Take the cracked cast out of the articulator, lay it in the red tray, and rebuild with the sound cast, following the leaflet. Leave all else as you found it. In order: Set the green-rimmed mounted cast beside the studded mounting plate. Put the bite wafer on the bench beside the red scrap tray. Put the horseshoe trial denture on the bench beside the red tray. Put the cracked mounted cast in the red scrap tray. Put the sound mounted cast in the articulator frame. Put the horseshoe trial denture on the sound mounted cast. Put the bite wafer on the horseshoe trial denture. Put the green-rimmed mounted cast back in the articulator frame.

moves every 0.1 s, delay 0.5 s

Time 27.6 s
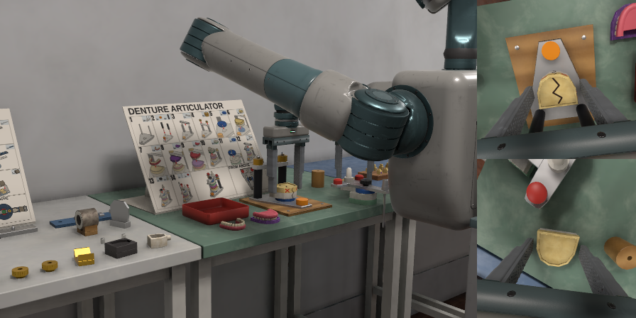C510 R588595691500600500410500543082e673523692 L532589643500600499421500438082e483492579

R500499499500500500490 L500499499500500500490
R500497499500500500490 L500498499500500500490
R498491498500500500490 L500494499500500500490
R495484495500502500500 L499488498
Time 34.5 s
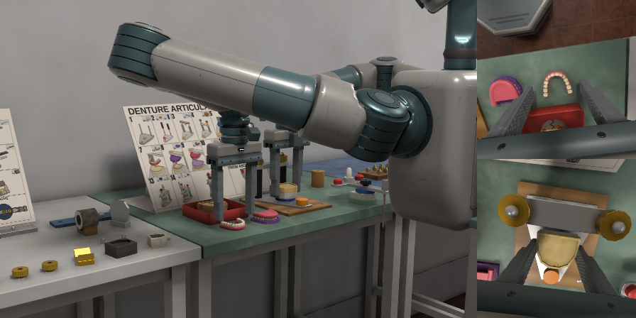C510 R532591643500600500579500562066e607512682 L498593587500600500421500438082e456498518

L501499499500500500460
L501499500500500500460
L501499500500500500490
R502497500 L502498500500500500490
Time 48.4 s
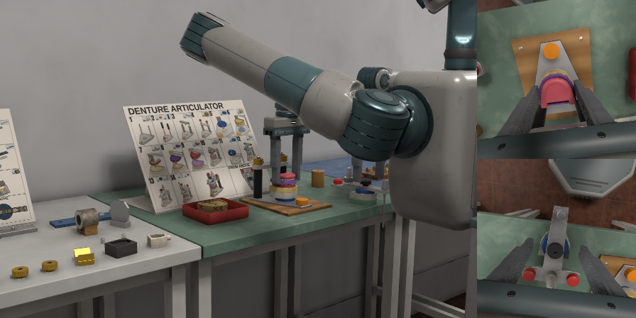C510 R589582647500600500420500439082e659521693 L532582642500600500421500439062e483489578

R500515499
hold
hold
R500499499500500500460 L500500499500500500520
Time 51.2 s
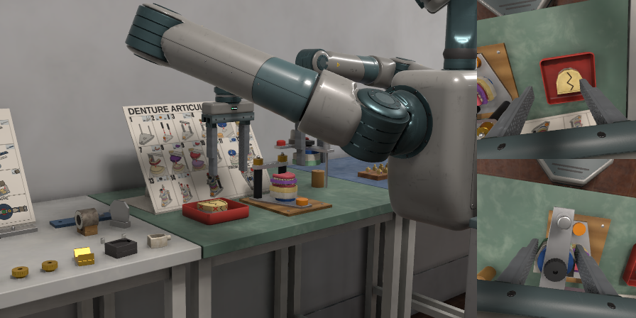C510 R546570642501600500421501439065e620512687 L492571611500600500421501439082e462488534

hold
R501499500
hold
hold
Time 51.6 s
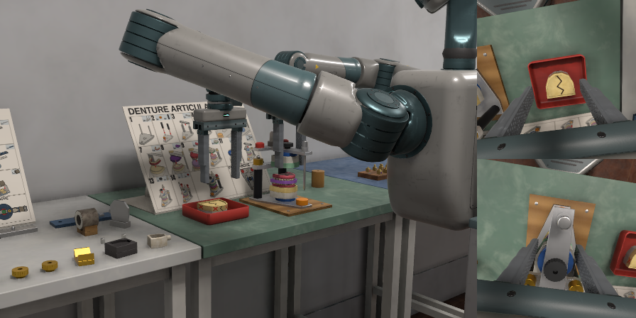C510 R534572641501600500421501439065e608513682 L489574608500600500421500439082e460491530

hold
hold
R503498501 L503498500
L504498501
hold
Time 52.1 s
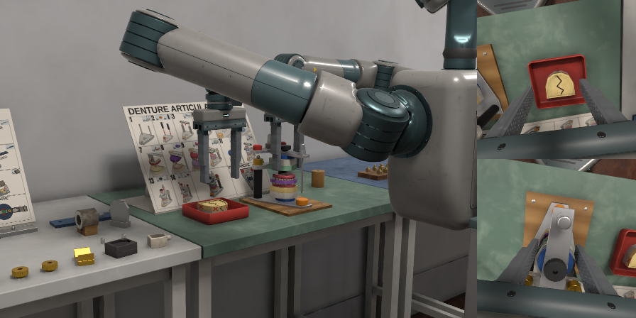C510 R533573641500600500421500439065e607514681 L488574608500600500421500438082e460491529

hold
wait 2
R502498499
R502499499
R502502500
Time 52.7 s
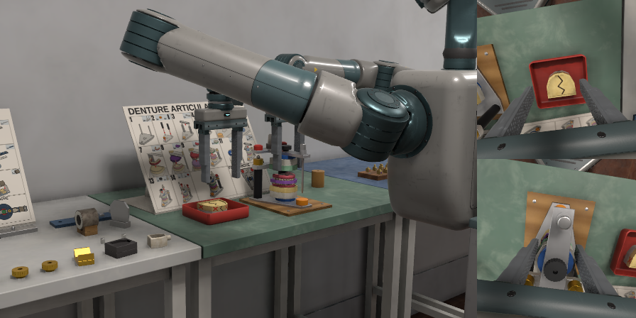C510 R533573641500600500421500439065e607514682 L489574609500600500421500438082e460491530

R501505500
R501508500
R501508500
R502506499
R502503499 L501499499
hold
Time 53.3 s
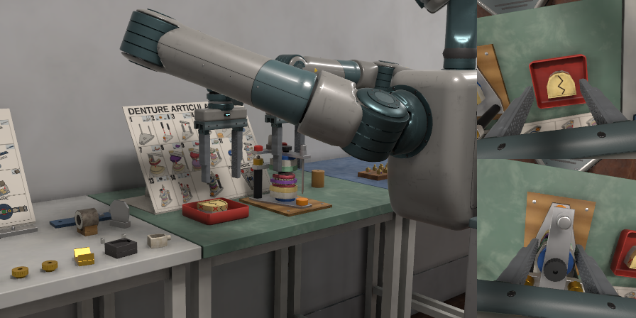C510 R533574641500600500421500439065e607514682 L489574609500600500421500438082e460491530

hold
hold
R501500500500500500517
hold
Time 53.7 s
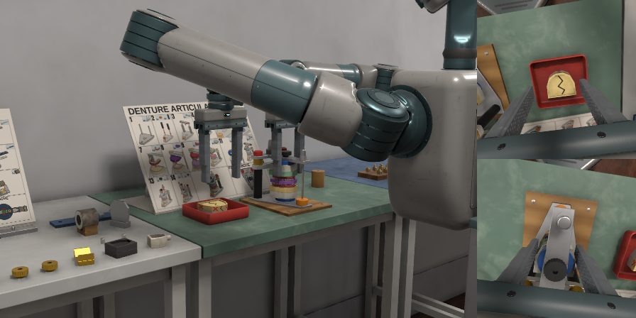C510 R533577641500600500421500439065e607516682 L489574609500600500421500438082e460491530

hold
hold
R501498500
R502490500
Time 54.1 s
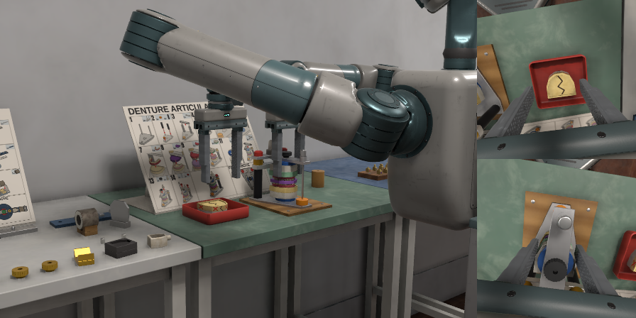C510 R533578641500600500421500439068e607517682 L489574609500600500421500438082e460491530

R502479500
R502463499
R505450500
R513442500
R523439502e518461499
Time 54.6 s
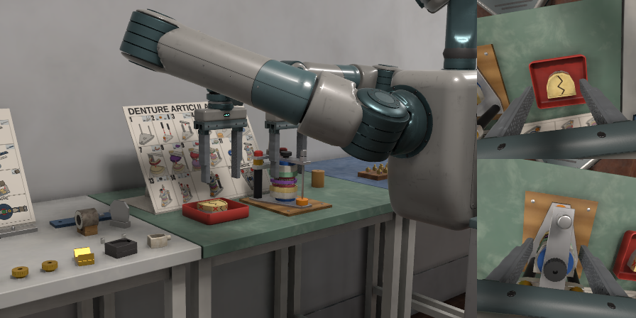C510 R533578641500600500421500439082e607517682 L489574609500600500421500438082e460491530

R535443503e532454501
R544450505e540457503
R546459504e541469505
R542467504
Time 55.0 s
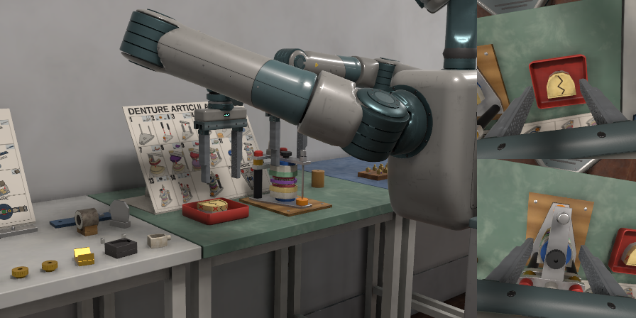C510 R533568641500600500421500439082e607511681 L489574609500600500421500438082e460491530

R533476503
R524483502
R515489501
hold
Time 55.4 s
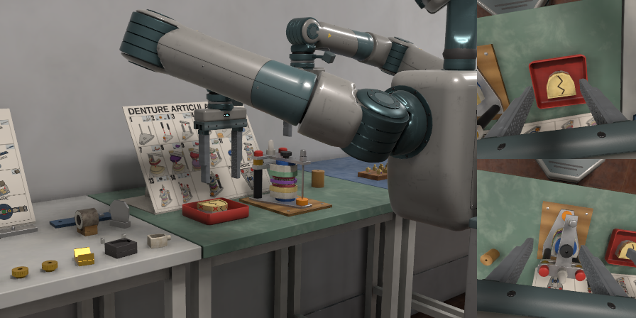C510 R543548642499600500421500439082e617496682 L489574609500600500421500438082e460491530

hold
hold
hold
hold
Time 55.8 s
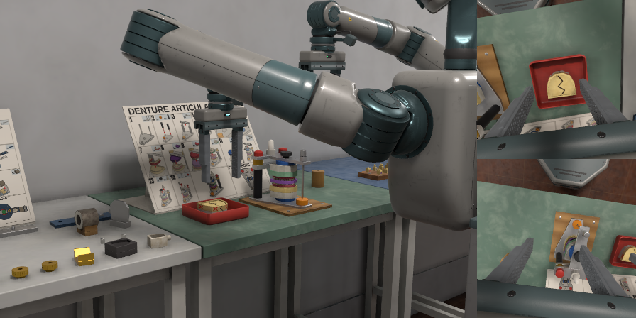C510 R555539643499600500421500439082e628491683 L489574609500600500421500438082e460491530

hold
R501500499
hold
hold
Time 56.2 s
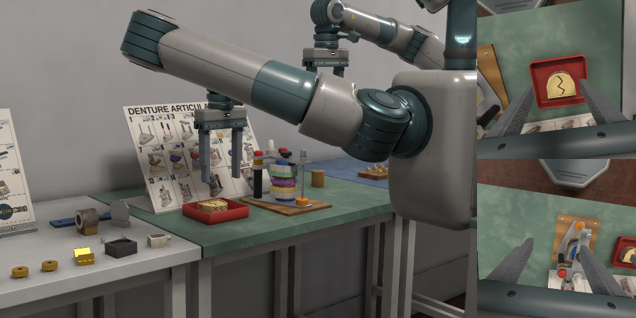C510 R557538644500600500421500439082e629490683 L489574609500600500421500438082e460491530

hold
hold
hold
hold
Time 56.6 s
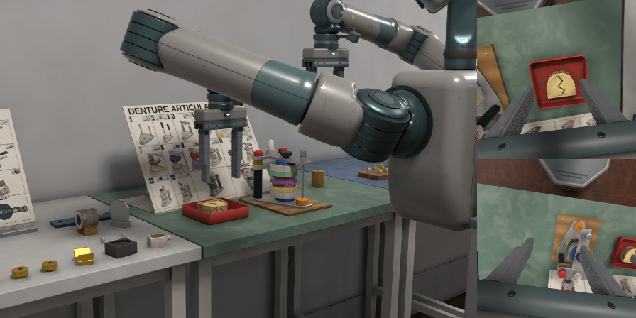C510 R557538644500600500421500439082e629490683 L489574609500600500421500438082e460491530

hold
hold
hold
hold
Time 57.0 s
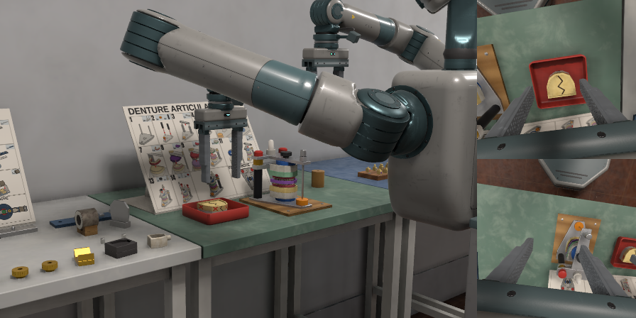C510 R557538644500600500421500439082e629490683 L489574609500600500421500438082e460491530

done
